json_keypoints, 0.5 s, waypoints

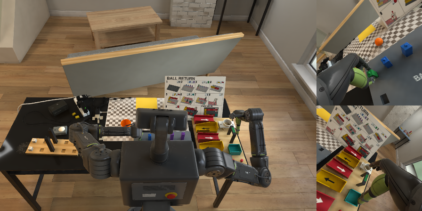R 403 -473 222, -2 0 -100, 100 1 -2, 96, tips 15 -12 123, 21 106 124, 4 106 125, -13 107 122, -28 104 102. L 444 81 53, 1 0 -100, -100 -1 -1, 7, tips 16 -31 124, 17 -60 126, 6 -45 62, -10 -43 56, -22 -42 51. Base. Camera -448 56 1247, 70 -6 -71, -4 -100 5
{"right": {"points": [405.5, -473.5, 341.9, 345.3, -473.5, 223.0, 461.3, -472.6, 220.9], "thumb": [15.0, -12.1, 123.0], "index": [21.1, 105.7, 124.2], "middle": [4.0, 106.4, 125.3], "ring": [-12.5, 106.8, 121.6], "little": [-28.2, 104.4, 102.2]}, "left": {"points": [442.3, 80.9, 173.2, 430.6, 80.8, 53.1, 457.4, 81.1, 53.4], "thumb": [16.0, -30.6, 124.3], "index": [16.8, -60.2, 125.9], "middle": [6.3, -44.6, 62.4], "ring": [-10.1, -43.2, 55.8], "little": [-21.9, -41.5, 50.9]}, "base": [0.0, 0.0, 0.000]}

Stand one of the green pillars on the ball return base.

{"right": {"points": [404.8, -472.7, 342.5, 344.7, -472.8, 223.5, 460.7, -471.9, 221.5], "thumb": [14.9, -12.0, 123.1], "index": [21.1, 105.6, 124.3], "middle": [3.9, 106.3, 125.3], "ring": [-12.6, 106.7, 121.6], "little": [-28.2, 104.3, 102.2]}, "left": {"points": [443.3, 82.3, 168.2, 433.9, 81.2, 48.1, 453.9, 81.3, 48.2], "thumb": [18.0, -44.8, 120.3], "index": [18.5, -45.7, 120.8], "middle": [6.3, -44.6, 62.3], "ring": [-10.2, -43.5, 55.5], "little": [-21.2, -40.6, 51.5]}, "base": [0.1, 0.1, 0.000]}
